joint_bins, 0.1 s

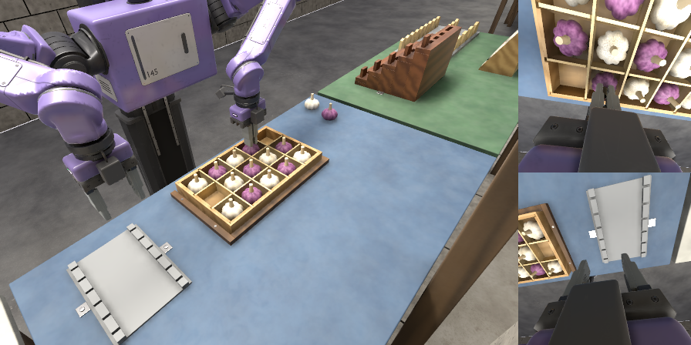R joints 156 58 21 113 -39 -87 56, 452 -340 173, 0 0 -100, 1 -100 0, 60. L joints 123 21 49 120 -55 -62 100, 379 63 61, 0 0 -100, 2 -100 0, 8. Torso joints 709. Base. Camera 933 -426 582, -55 51 -66, 71 70 -5

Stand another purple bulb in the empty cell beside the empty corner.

128 128 128 128 128 128 128 163 128 128 128 127 129 128 127 87 128 128 128 128
